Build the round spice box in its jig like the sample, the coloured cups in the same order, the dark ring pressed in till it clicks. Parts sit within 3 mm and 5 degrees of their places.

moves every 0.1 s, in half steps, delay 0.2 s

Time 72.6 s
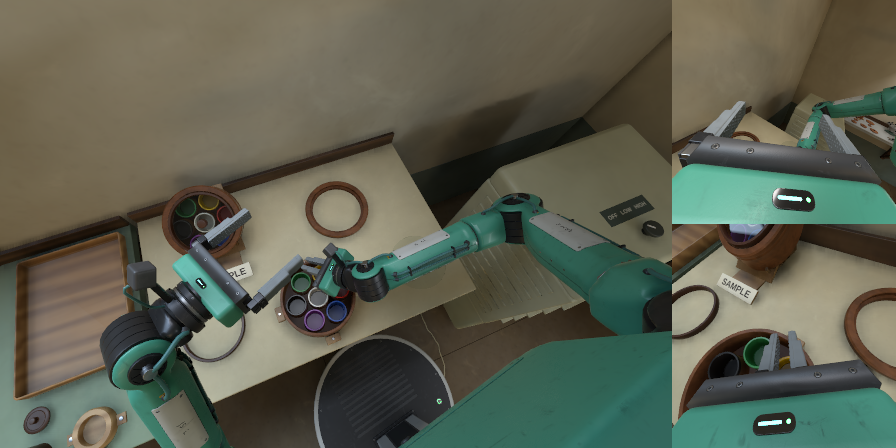C566 R489698313429561536544498590027e616651326 L480608294568507573573486434110e455676196

R541508576500500504500
R535512563500500504500
R528514548
R522514532
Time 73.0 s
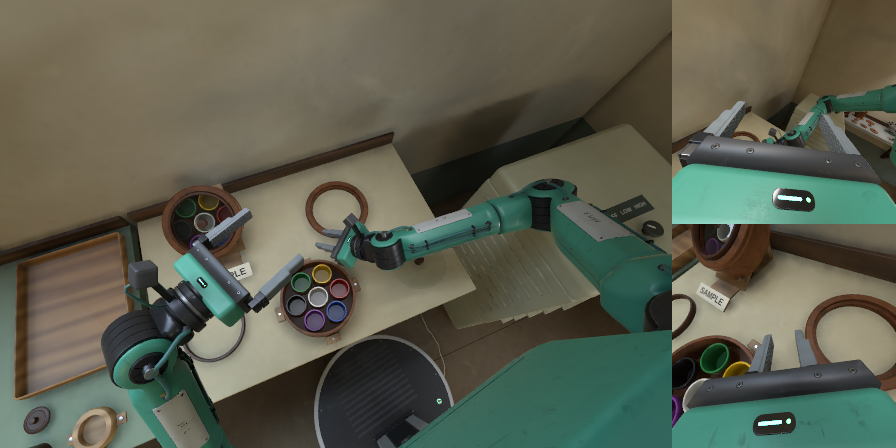C566 R498699331427558536544500590032e628645329 L481608294568507573573486434110e456676196

R513508520
R505504509
hold
hold
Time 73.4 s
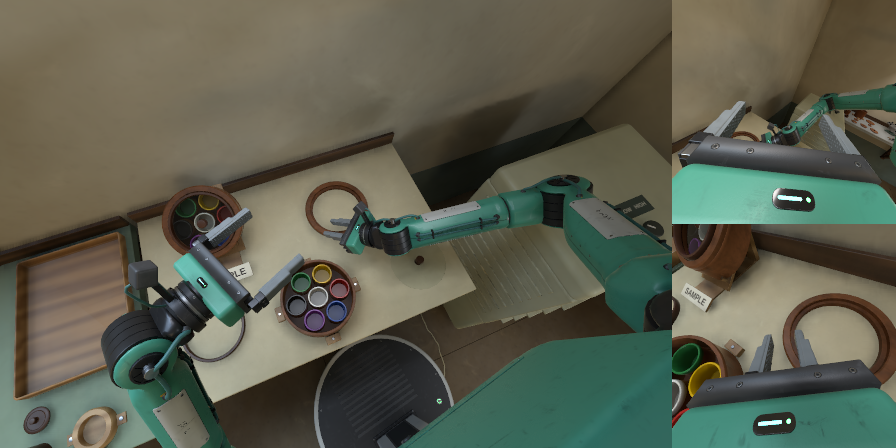C566 R502702338426558536544500590032e631643329 L481608294568507573573486434110e455676196

hold
hold
R488502502
R476508506
R474516507
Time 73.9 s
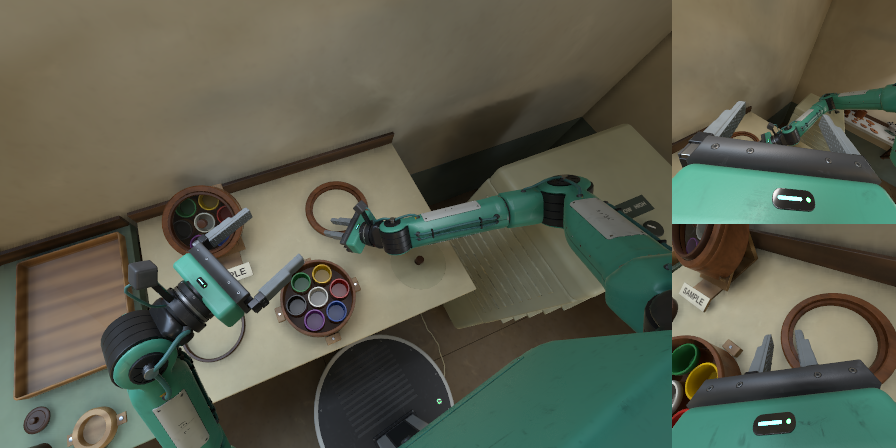C566 R502702338427558536544500590032e630644329 L481608294568507573573486434110e455676196

R478524506502502501500
R488532502
R496536499
R499530497
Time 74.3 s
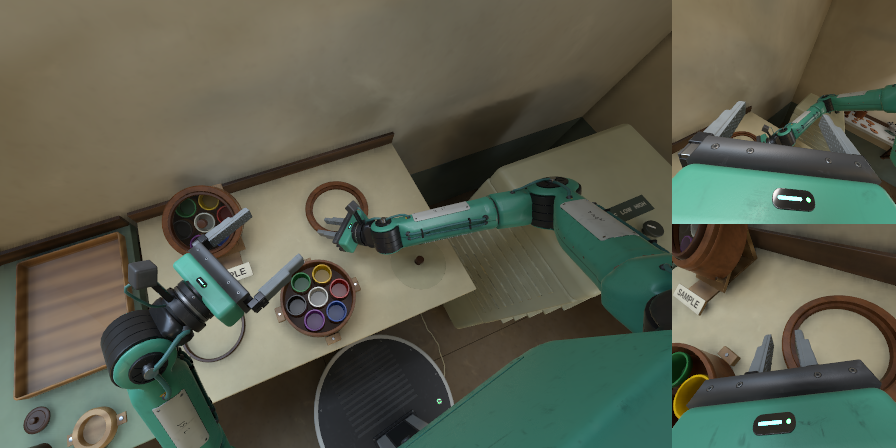C566 R496706340427557537545500589032e625647328 L481608294568507573573486434110e455676196

R500520500
R503510499
hold
hold
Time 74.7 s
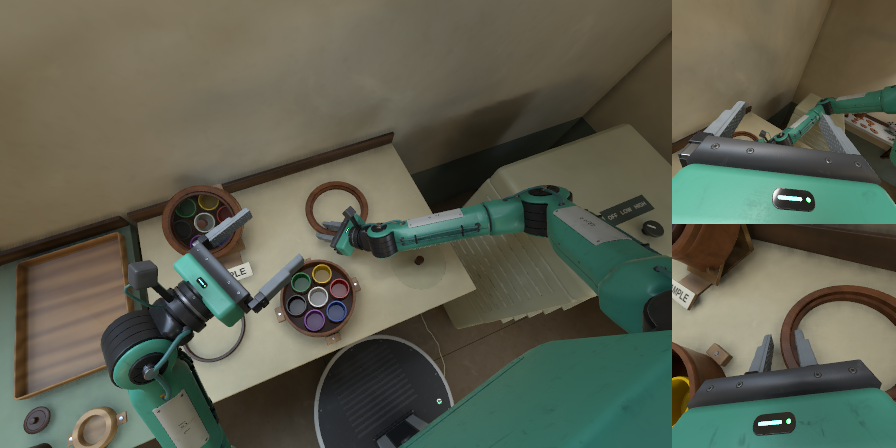C566 R496713340427557537545500589032e624650326 L481608294568507573573486434110e455676196

R501496498500500500468
hold
hold
hold
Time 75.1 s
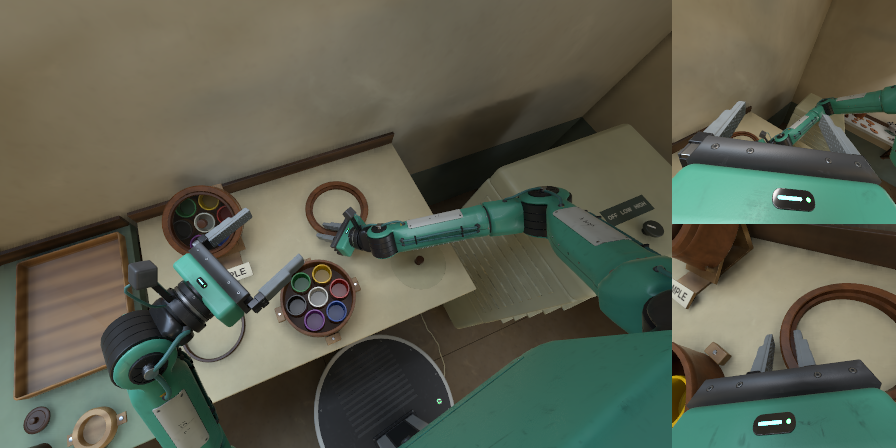C566 R496713340427557537545500589016e624650326 L481608294568507573573486434110e455676196

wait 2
R501480498
R500458496
R499434487
R496416473
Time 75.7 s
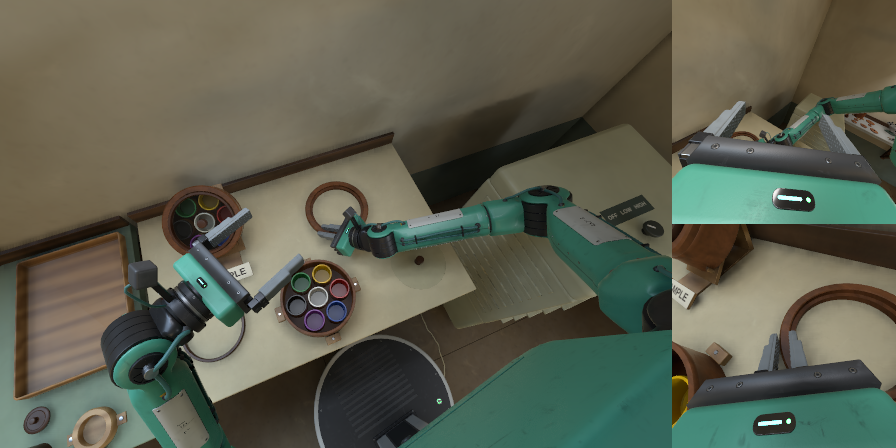C566 R496710339427557537545500589015e624648328 L481608294568507573573486434110e455676196

R491414447
R486424426
R482442409
R481458400
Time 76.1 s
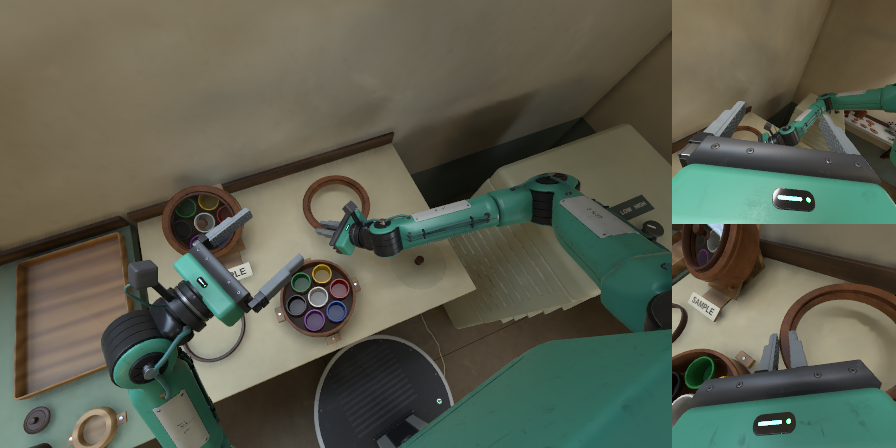C566 R494693331427557537545500589015e623644331 L481608294568507573573486434110e456676196

R482472394e456538476
R482480392500498500500e450544468
R481488389
R481496389
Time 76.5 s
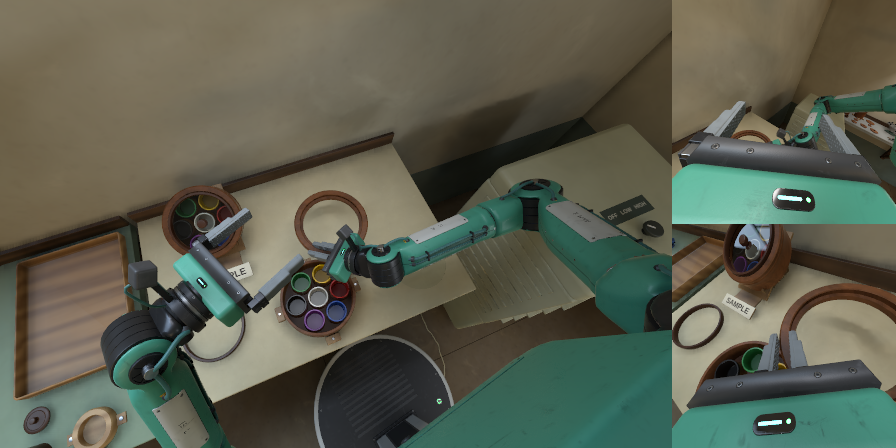C566 R490685309427557537545500589015e614652326 L481608294568507573573486434110e456676196

R482502392
R484506395503498499500
R485510406
R488512422
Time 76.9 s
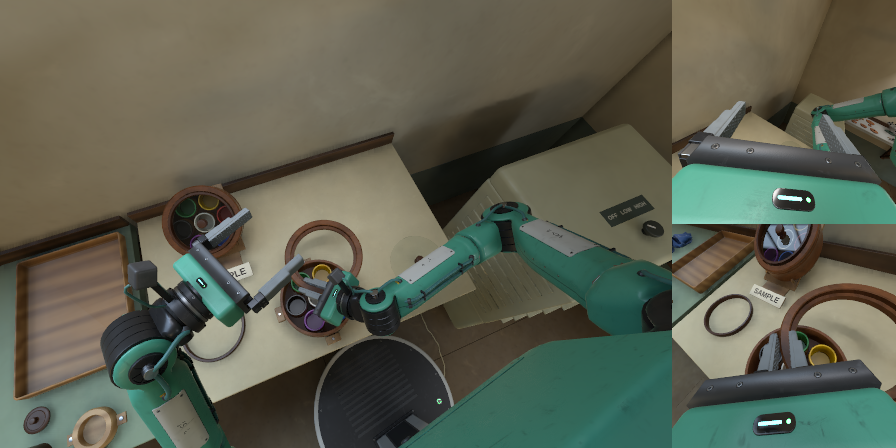C566 R486684285427557536544500590015e601662316 L481608294568507573573486434110e456676196

R492510445500500500500
R498508462
R500502483
R502500494
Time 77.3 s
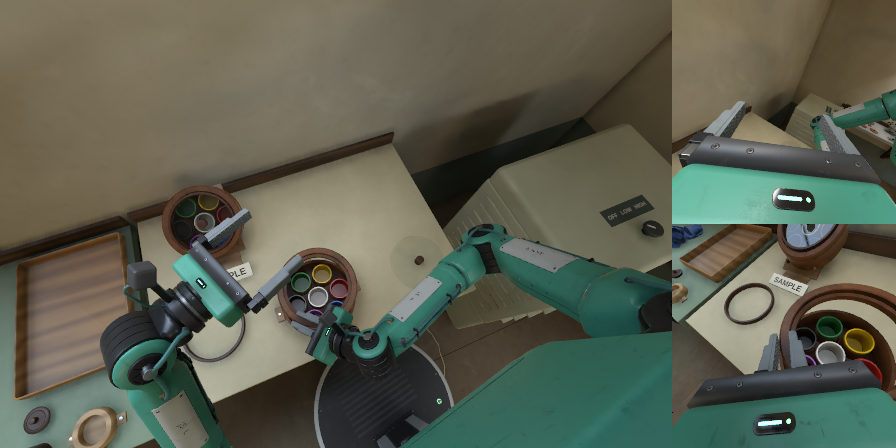C566 R483687270427557536544500590015e595667308 L480608293568507573573486434110e455676196

R503498499
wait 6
R504498500
hold
hold
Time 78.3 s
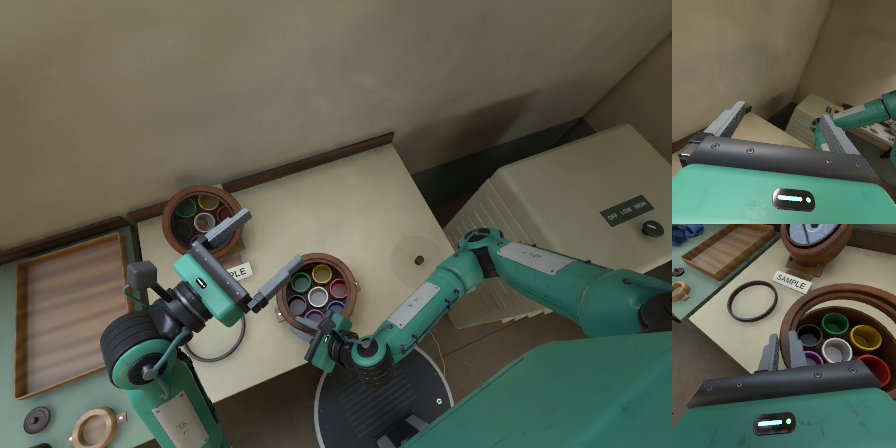C566 R483687269427558536544500590015e595668307 L480608294568507573573486434110e456676196

hold
R503508499497500503500
R505516498491500505500
R508522497491500505500
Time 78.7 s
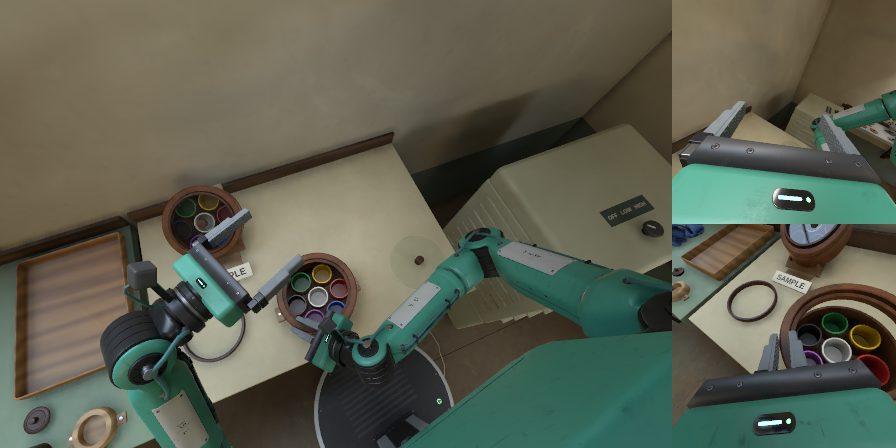C566 R483688269426557535544502590015e596668307 L480608294568507573573486434110e456676196

R505524498493500506500
R503524499497500503500
R503520499
R503512499503500499500
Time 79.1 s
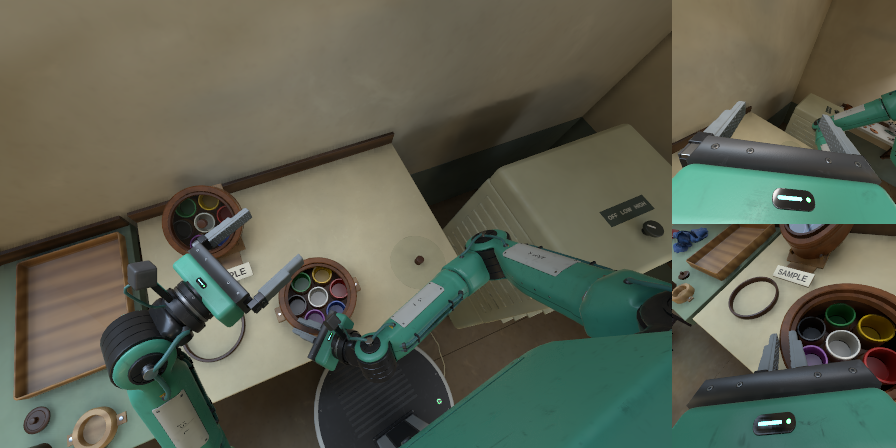C566 R484694269424557532544508589015e600669306 L481608294568507573573486434110e456676196

R504510501505500498500
R503510503505500498500
R504510501505500498500
R503508499505500498500
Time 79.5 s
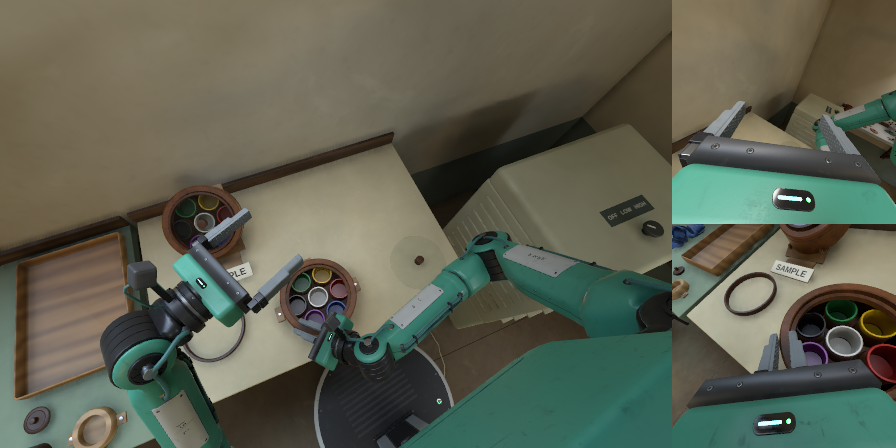C566 R484697269425557534544505590015e600669306 L480608294568507573573486434110e456676196

R503508499505502498500
hold
R503500499500500500500
hold
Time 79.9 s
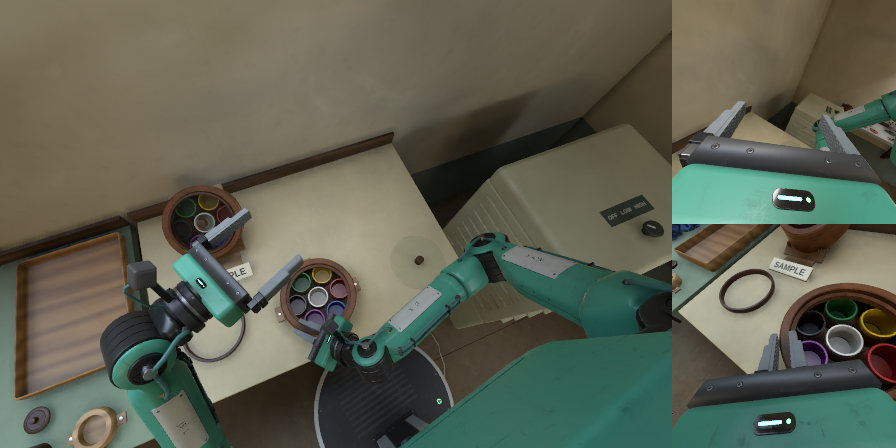C566 R484699269426557536544502590015e599670305 L480608294568507573573486434110e456676196

hold
R503498499500500500510
R503498499500500500509
hold
hold
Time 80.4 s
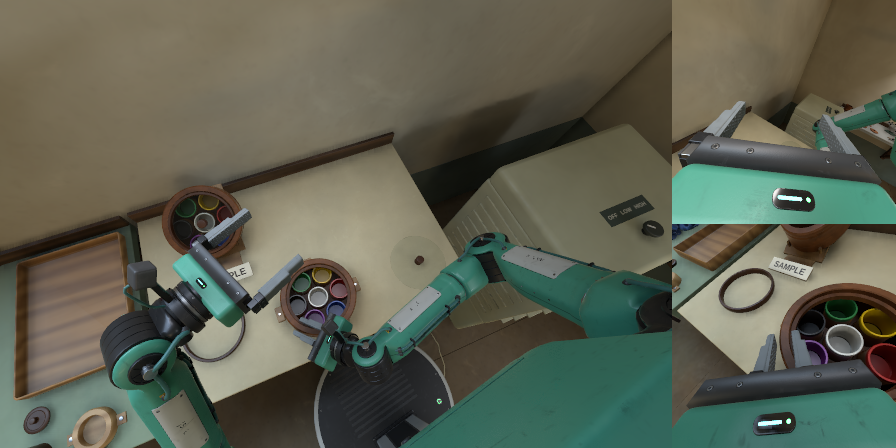C566 R484699269426557535544502590024e599670305 L480608294568507573573486434110e456676196

R502490501
R502472501
R518462509500500500503
R545466522
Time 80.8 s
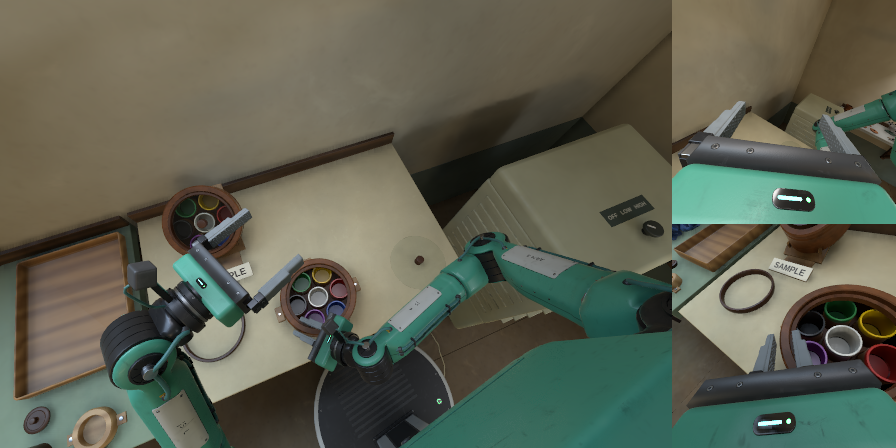C566 R484696269426557535544502590024e599669306 L481608294568507573573486434110e456676196

R571476537500502500512
R587488545
R595498548500502500500
R595502548499502497500
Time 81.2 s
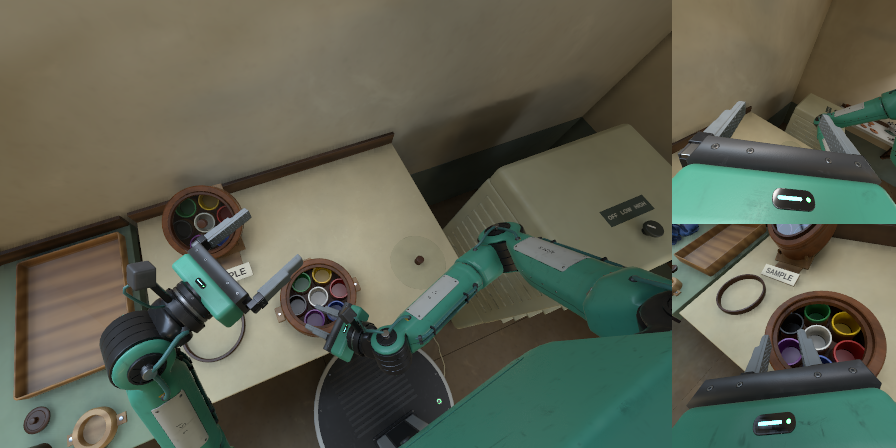C566 R498691276426557536545502589039e612665313 L480608294568507573573486434110e456676196

R593504548499502497500
R593508548501504498500
R593510548501504498503
R593510548499504497500
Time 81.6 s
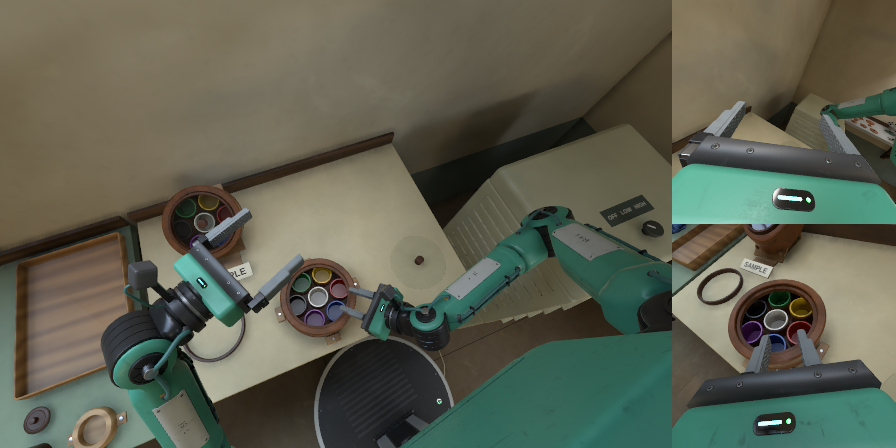C566 R519692287428559537547501588039e636655318 L481608294568507573573486434110e456676196

R592510549
R592512549499502497500
R593512548
R593514548501504498500
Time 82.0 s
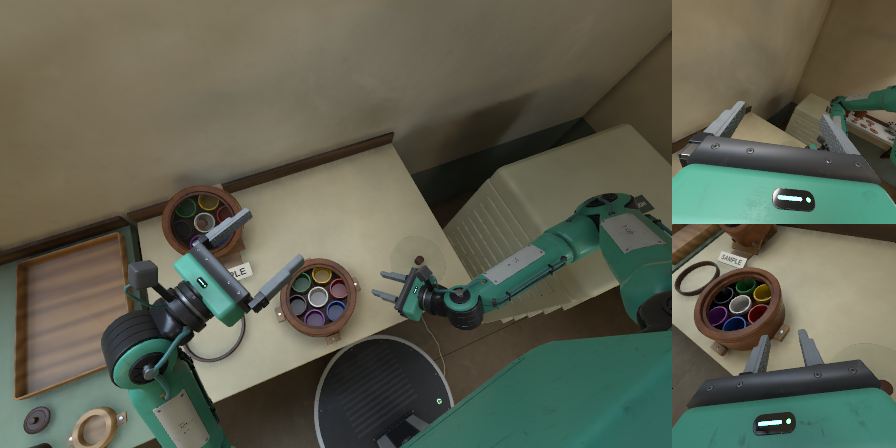C566 R539695298430560538548501588042e658640318 L481608294568507573573486434110e456676196

R591516547501504498500
R589516546501502498500
R583516541499502497500
R570516536
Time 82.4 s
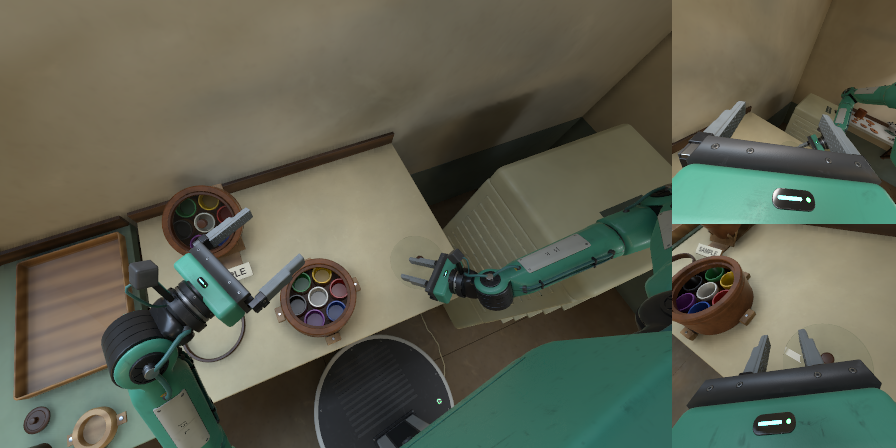C566 R559698309431561539550501587042e676623314 L481608294568507573573486434110e456676196

R552512527
R538510519
R522506509
hold
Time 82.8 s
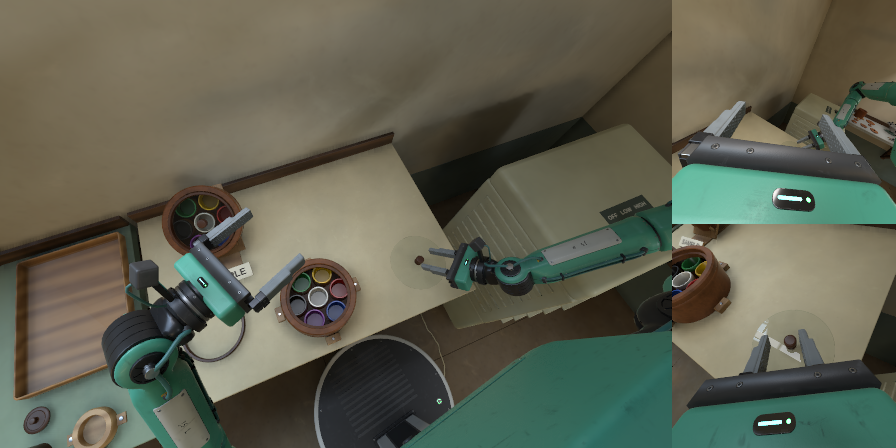C566 R572701316432562539550501586042e683613310 L481608294568507573573486434110e456676196

R501498498
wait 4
R499498497
R497498497
hold
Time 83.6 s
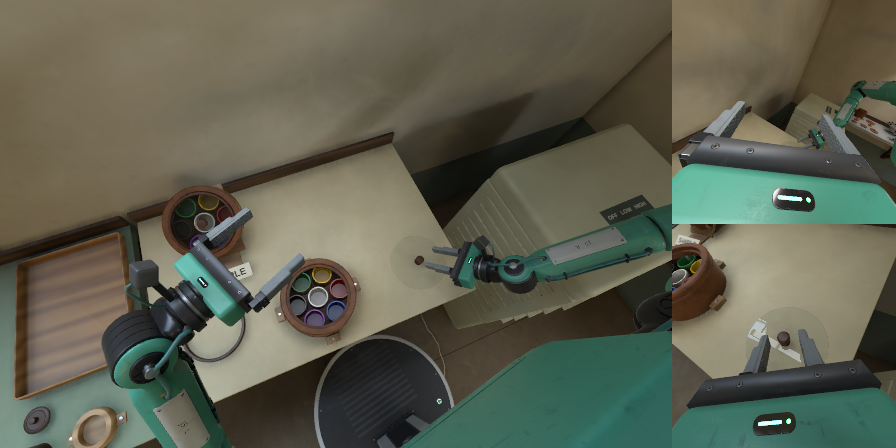C566 R573702316432562539550501586042e683612310 L481608294568507573573486434110e455676196

hold
R499498497
hold
R497500497
R486502503
R475506509503500499500e478520517
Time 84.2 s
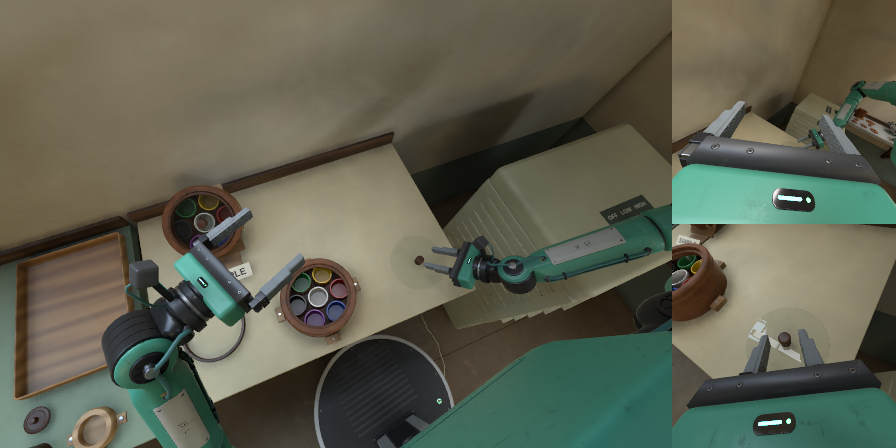C566 R572702316432562539550501586042e683613310 L481608294568507573573486434110e455676196

R472514511
R477524510
R488534504
R494538498
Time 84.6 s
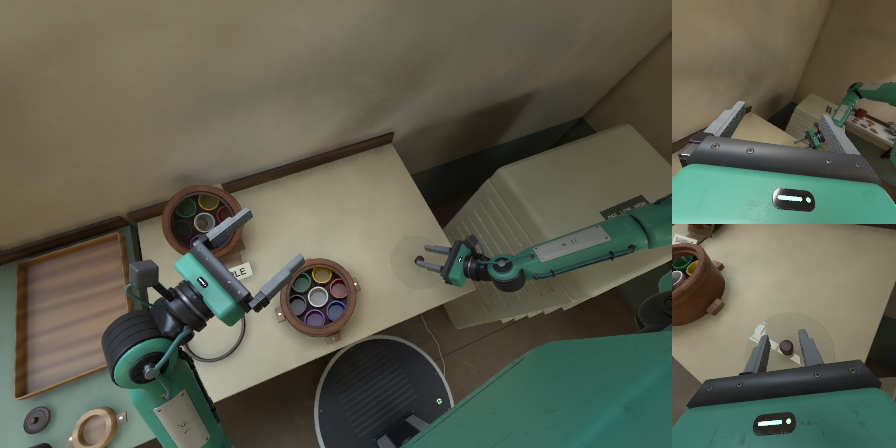C566 R567705319432562540550500586042e678618313 L481608294568507573573486434110e455676196

R499532497
R501522498
R501510498
hold
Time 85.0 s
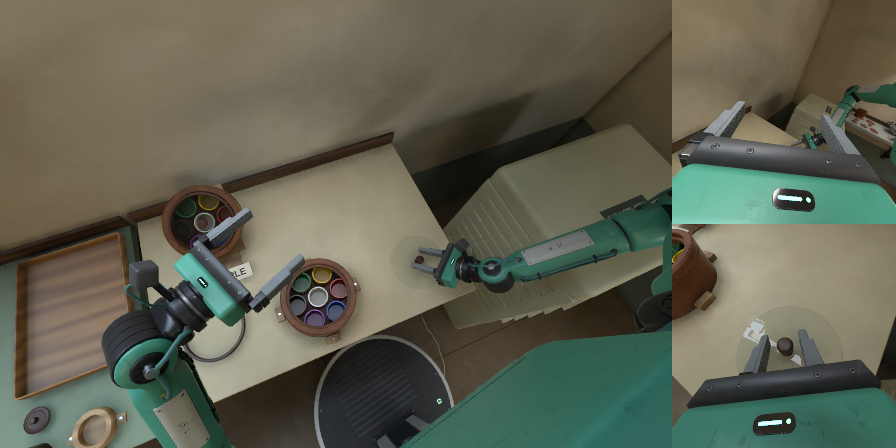C566 R566713319432561540550500586042e676623313 L481608294568507573573486434110e455676196

hold
R501498498500500500471
hold
hold
hold
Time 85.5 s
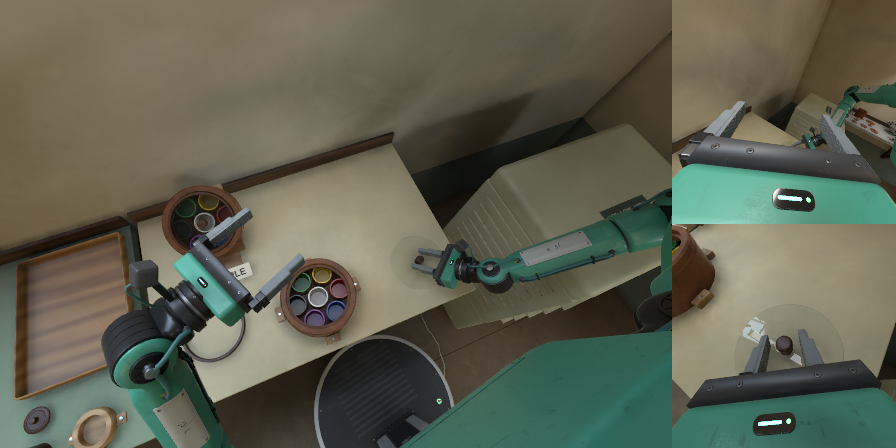C566 R566713319432562540550500586028e676623313 L481608294568507573573486434110e455676196

hold
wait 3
R499482497
R497464497
R487444490
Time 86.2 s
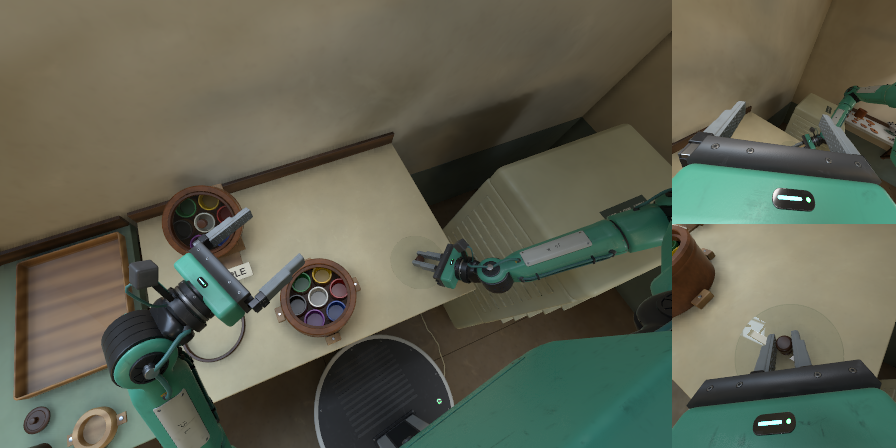C566 R566712319432562540550500586022e676623313 L481608294568507573573486434110e455676196

R474432483502496501500
R454430475502492501500
R436434466500488500500
R423444461500486500500
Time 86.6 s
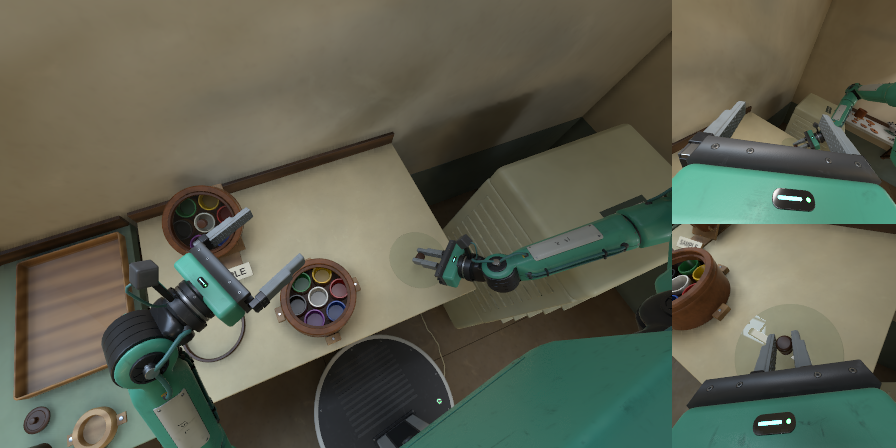C566 R560698316431561538548499588022e676619315 L481608294568507573573486434110e455676196

R418452457500486500500
R415462454500486500500
R413470453499486502500e420542539
R411476452499486502500
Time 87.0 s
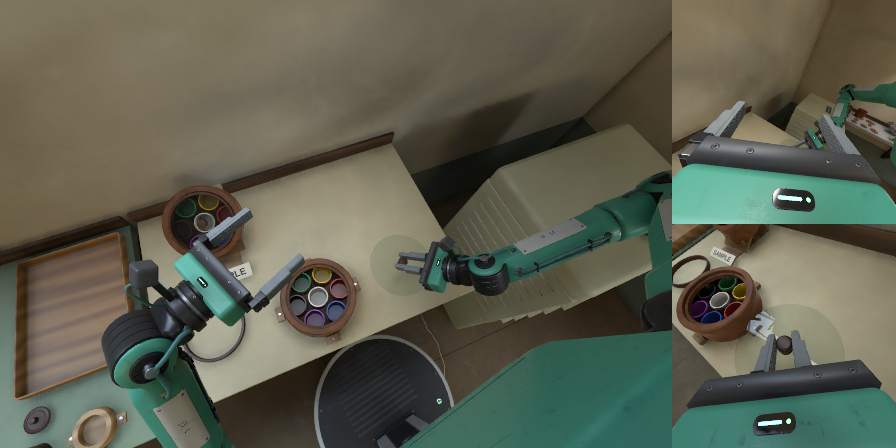C566 R543688307428562531538499592022e665626322 L481608294568507573573486434110e455676196

R411480454502486501500
R413486453502488501500
R417492454500490500500
R429498461500492500500
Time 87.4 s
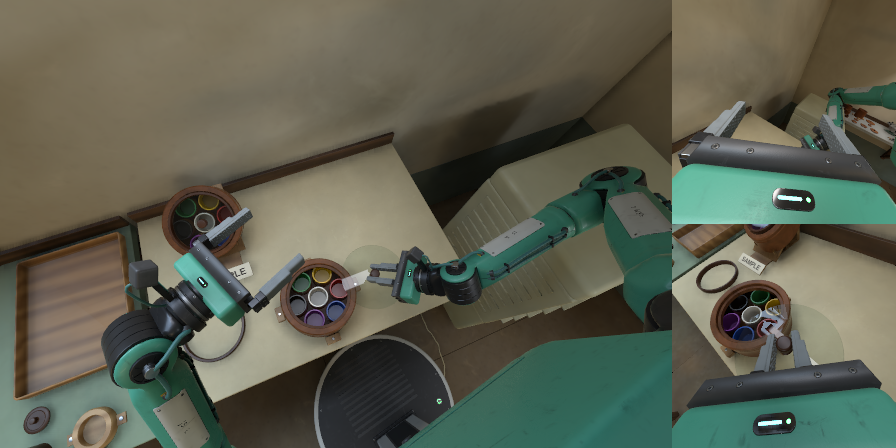C566 R523684297425561523529499596022e645636329 L481608294568507573573486434110e455676196

R443502469
R460504476500498500500
R474504483
R488500491
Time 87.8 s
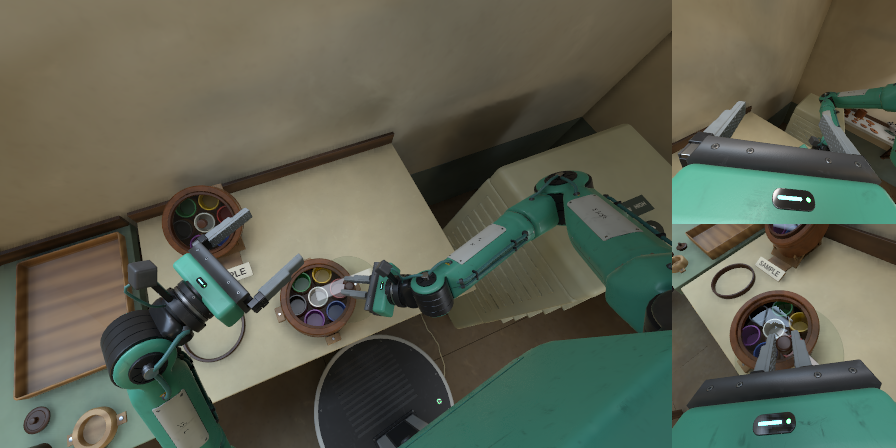C566 R510685290424562520525499597022e629643330 L481608294568507573573486434110e455676196

R499498497
hold
hold
hold
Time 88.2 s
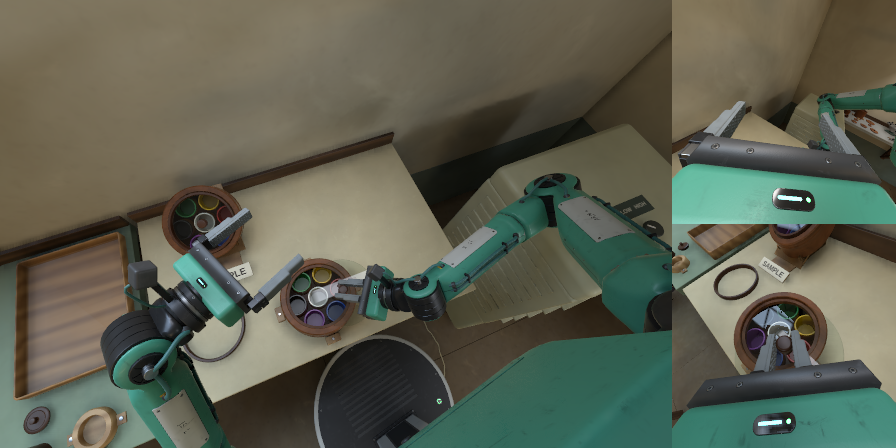C566 R508685289424562520525499597022e627644330 L481608294568507573573486434110e455676196

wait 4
R503500499
hold
hold
R503498499
hold
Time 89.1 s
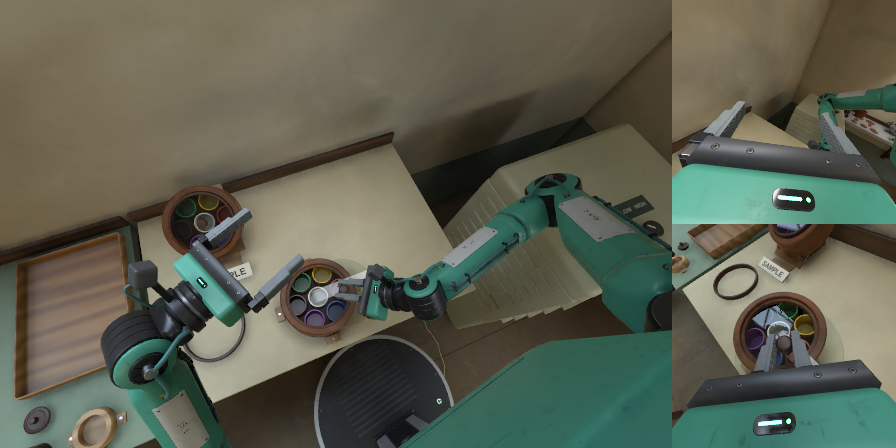C566 R509685289424562520525499597022e627644330 L481608294568507573573486434110e455676196

R498498499
R484500498
R467502498
R449508497
R442516499
R449524497
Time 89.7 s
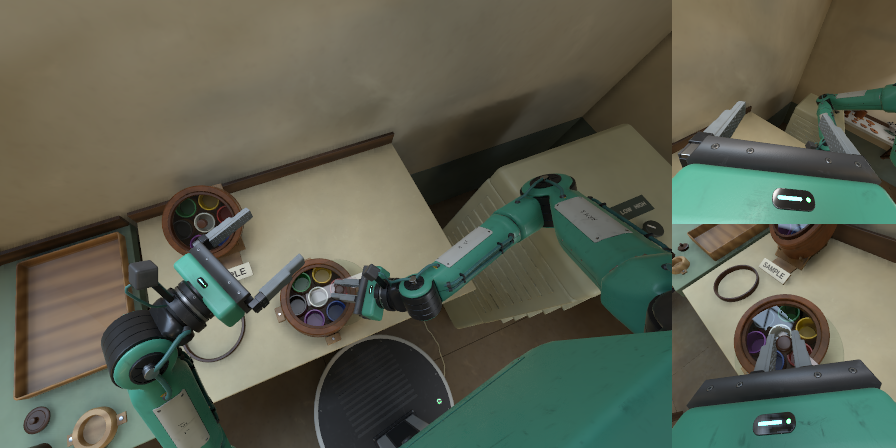C566 R503686289424562520525499597022e620646330 L481608294568507573573486434110e455676196

R464530499
R482532497
R494532498
R501526498
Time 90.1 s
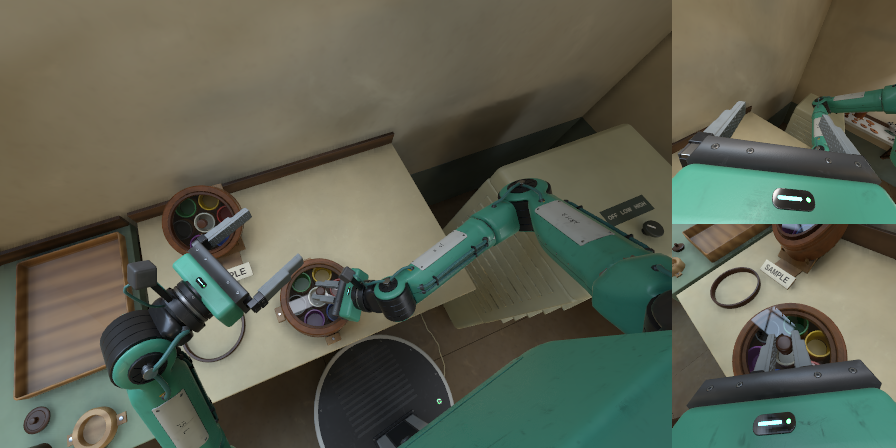C566 R493692289424562520525499597022e612649328 L480608294568507573573486434110e455676196

R503518499
R503508499
hold
hold
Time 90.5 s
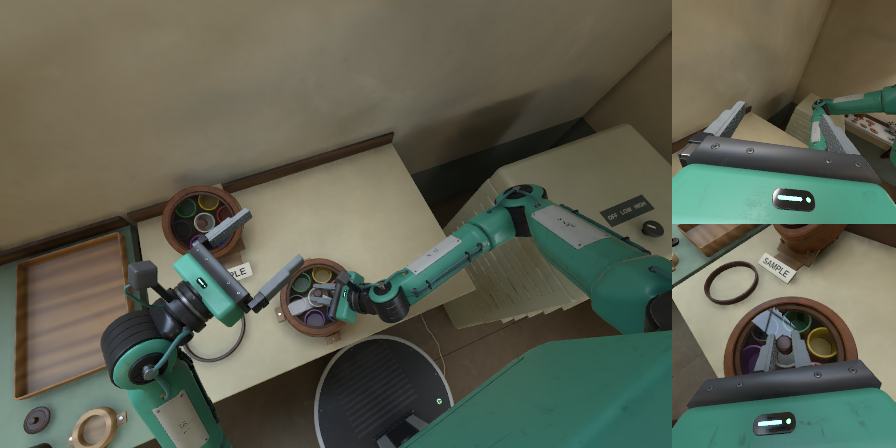C566 R493697289424562520525499597022e613651327 L481608294568507573573486434110e455676196

R501498498
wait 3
R503498499500500500514
hold
hold
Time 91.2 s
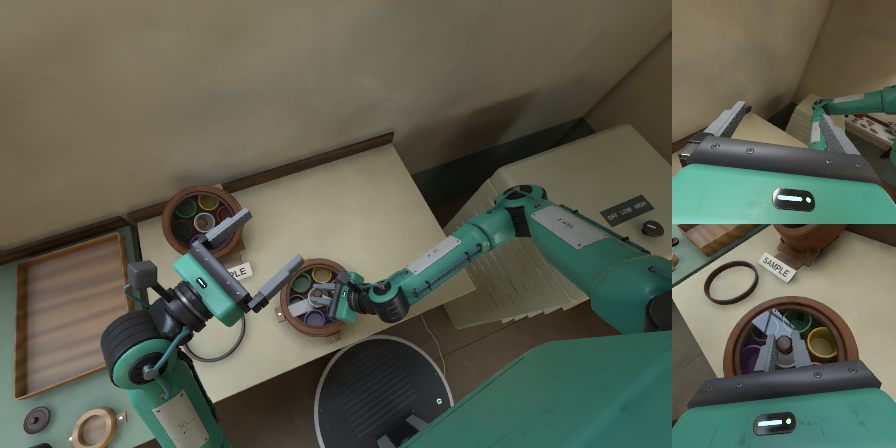C566 R493697289424562520525500597033e613651327 L481608294568507573573486434110e455676196

hold
R501494498
R501480498
R490470498
R464470499500500500497
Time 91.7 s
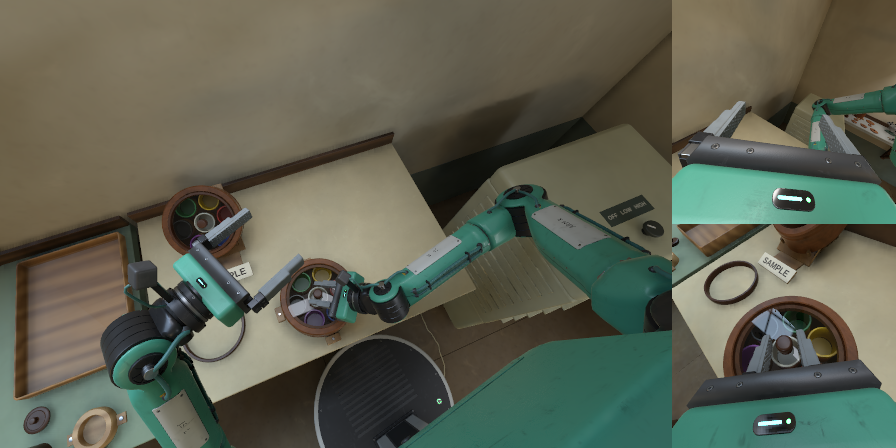C566 R493696289424562520525500597036e612650327 L481608294568507573573486434110e455676196

R435478496
R415492497501500503492
R407504496500500504500
R405510497500500504500
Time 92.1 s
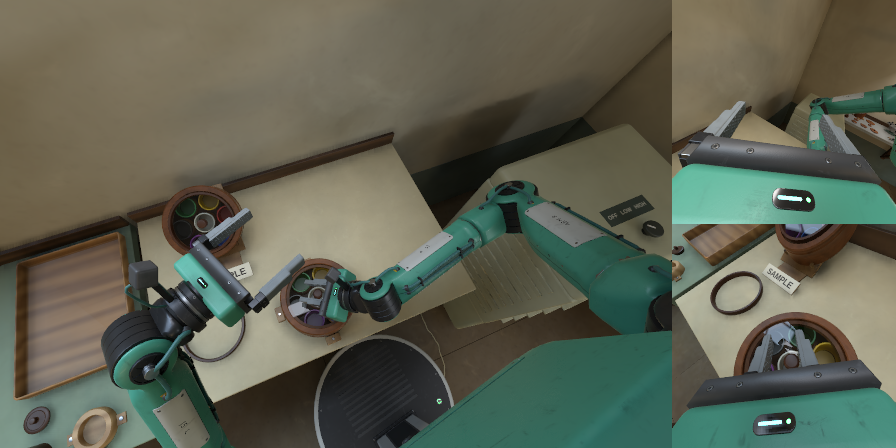C566 R482691289424561520525500597026e600650328 L481608294568507573573486434110e455676196

R405514495500500504500
R407518496500500504500
R407520496500500504500
R411520497500500504500
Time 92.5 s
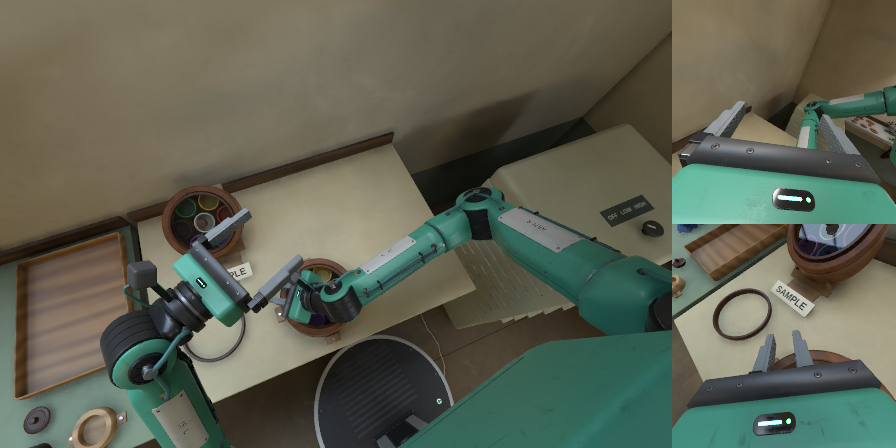C566 R461694288422559520525500597025e582652322 L481608294568507573573486434110e455676196

R420522496500500504500
R433522495
R449518497501500503500
R466514499
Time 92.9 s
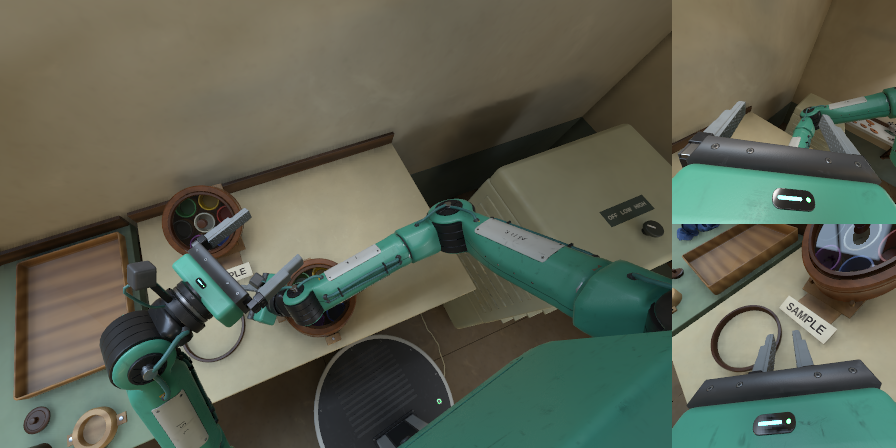C566 R441700288420557520525501597025e567652314 L480608294568507573573486434110e455676196

R481510499
hold
hold
hold
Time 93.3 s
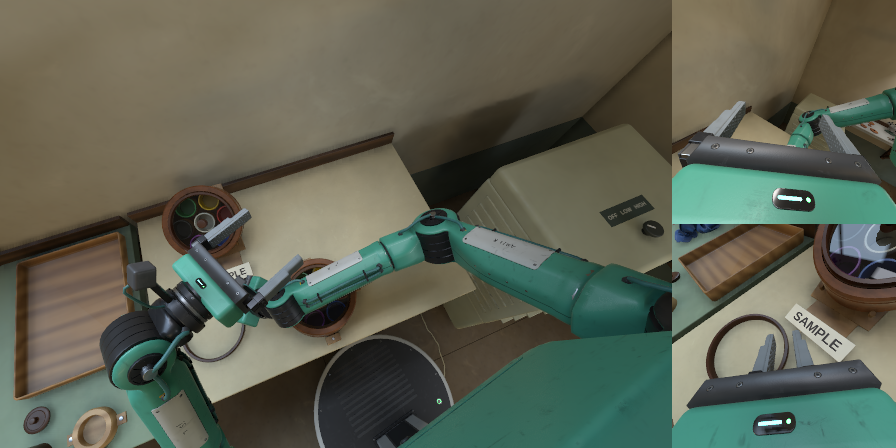C566 R434703287420556520525500597025e562653311 L480608293568507573573486434110e455676196

hold
hold
R491502501
R480508503
R479516505
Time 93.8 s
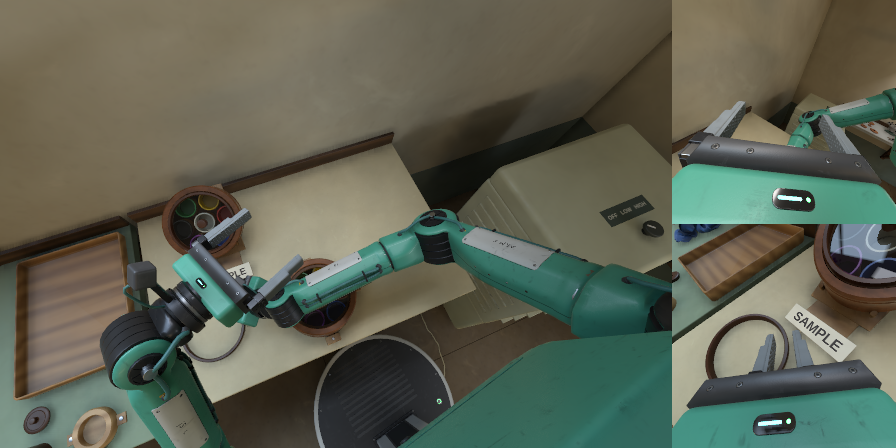C566 R433703287420556520525500597025e561652311 L480608294568507573573486434110e455676196

R483524504
R490532503
R497534501502500501500
R502526501
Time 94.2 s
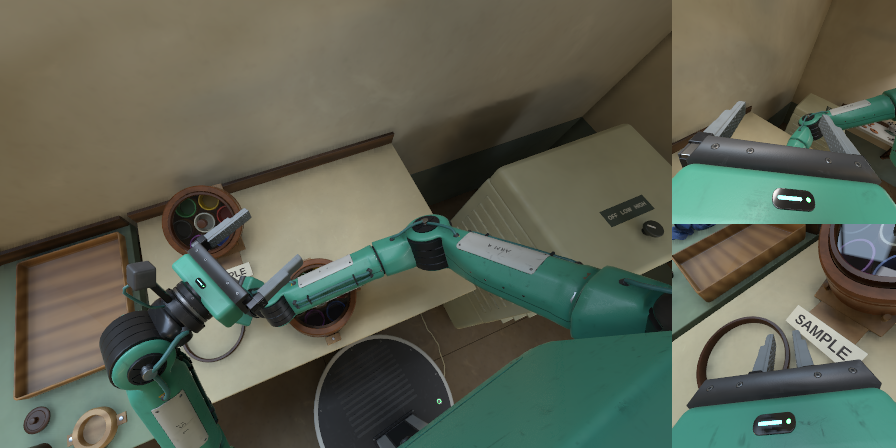C566 R428709288420556520525500597025e558653307 L480608293568507573573486434110e455676196

R503516499
R503508499
hold
hold
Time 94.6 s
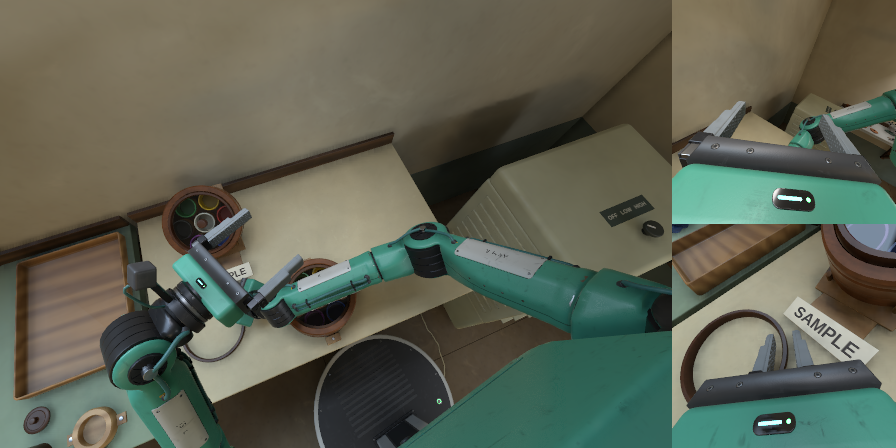C566 R428713288420556521525500597025e557655304 L480608293568507573573486434110e455676196

R504496501500500500475
hold
R503498499
hold
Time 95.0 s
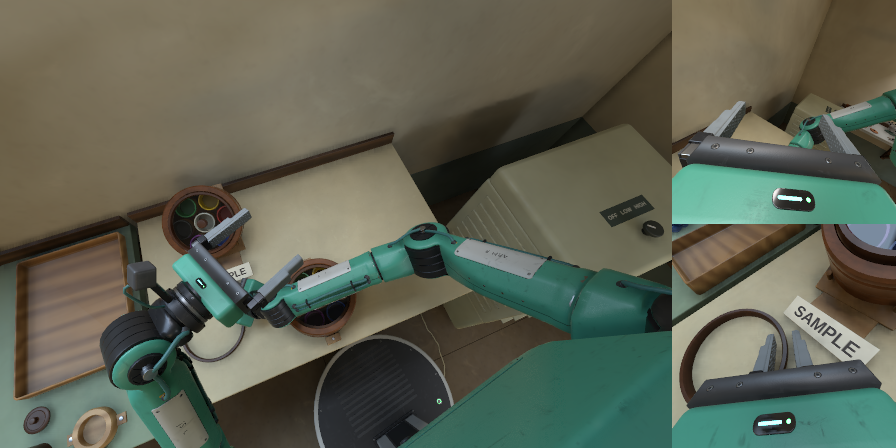C566 R428713289420556521525500597007e557655304 L480608294568507573573486434110e455676196

hold
hold
R503480499
R508458501
R526438506e524484537
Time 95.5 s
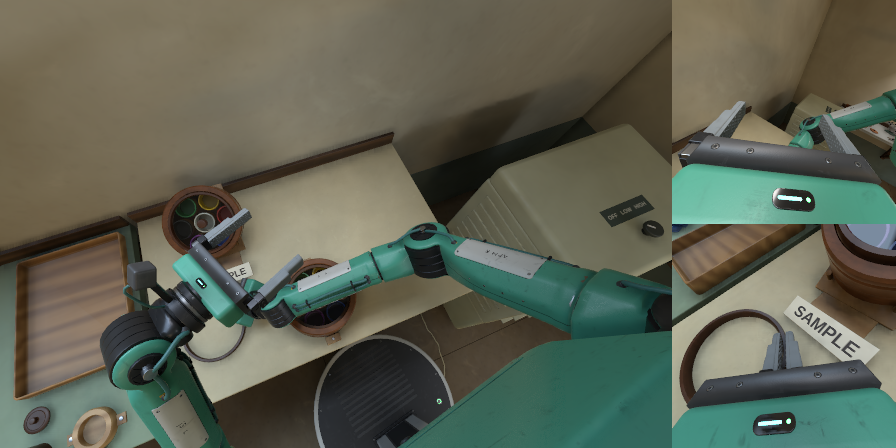C566 R428712288420556521525500597006e558655305 L480608293568507573573486434110e455676196

R548428510
R571430517
R589440520
R597450521
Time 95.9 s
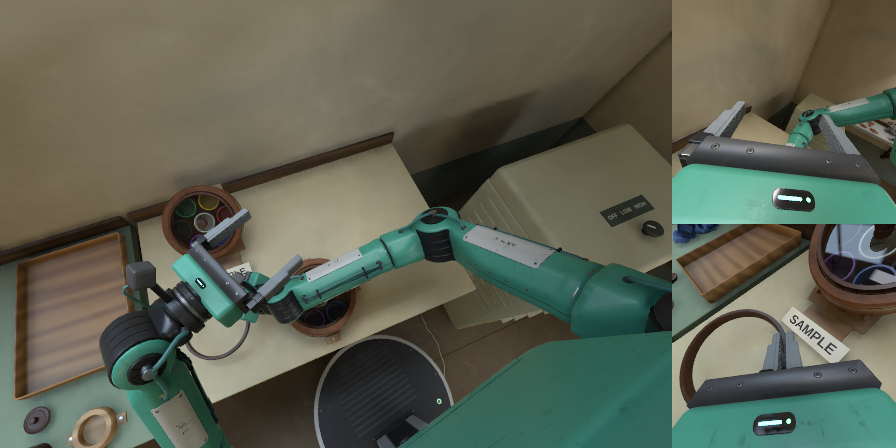C566 R438698291420556521525500597006e566651316 L480608293568507573573486434110e456676196

R601458523
R603466523
R604472524
R606476525e602486530
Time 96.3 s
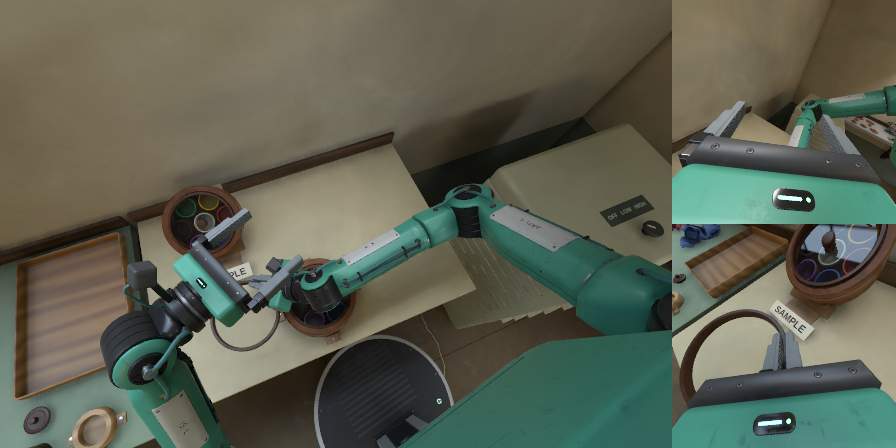C566 R460689296420556521525500597006e586647327 L480608294568507573573486434110e456676196

R608480526
R609484524
R609488524
R607492523
